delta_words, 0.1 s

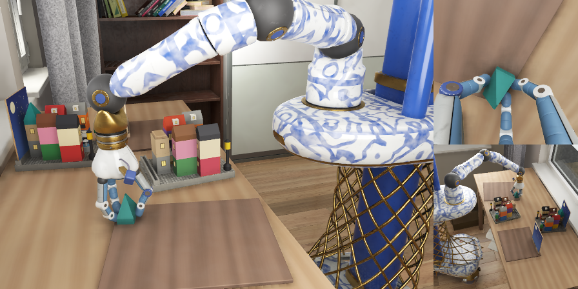R -206 422 686, 0 100 -1, -100 0 -3, 31, tips 0 -37 146, 15 9 147, -14 9 147. Base. Camera 447, 0 37 93, 100 1 0

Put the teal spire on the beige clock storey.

R close 15t500511498i496493497m502493497 B500500500
